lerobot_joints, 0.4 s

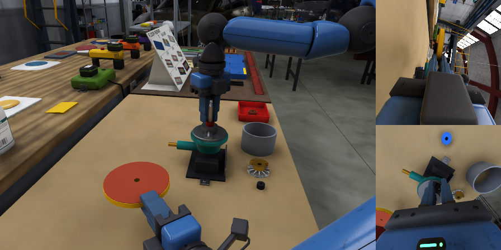R joints -15 18 77 0 -95 -129, 528 -94 122, 0 0 -100, -58 -81 0, 18. L joints 29 9 39 107 -72 -45, 523 230 95, 80 -59 0, 0 0 100, 10. Torso joints 845. Base. Camera 336 523 416, 34 -83 -44, -92 -39 1
{"right_j1.pos": -15.2, "right_j2.pos": 17.6, "right_j3.pos": 77.4, "right_j4.pos": 0.0, "right_j5.pos": -95.2, "right_j6.pos": -129.4, "right_grip.pos": 19, "left_j1.pos": 29.1, "left_j2.pos": 8.7, "left_j3.pos": 39.0, "left_j4.pos": 107.1, "left_j5.pos": -72.3, "left_j6.pos": -45.0, "left_grip.pos": 11, "t1.pos": 845.0, "forward.pos": 0.0, "left.pos": 0.0, "turn_left.pos": 0.0}

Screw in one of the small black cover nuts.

{"right_j1.pos": -14.9, "right_j2.pos": 16.4, "right_j3.pos": 79.2, "right_j4.pos": 0.1, "right_j5.pos": -95.7, "right_j6.pos": -89.6, "right_grip.pos": 13, "left_j1.pos": 29.2, "left_j2.pos": 8.8, "left_j3.pos": 38.8, "left_j4.pos": 107.3, "left_j5.pos": -72.4, "left_j6.pos": -45.1, "left_grip.pos": 0, "t1.pos": 845.1, "forward.pos": 0.0, "left.pos": 0.0, "turn_left.pos": 0.0}
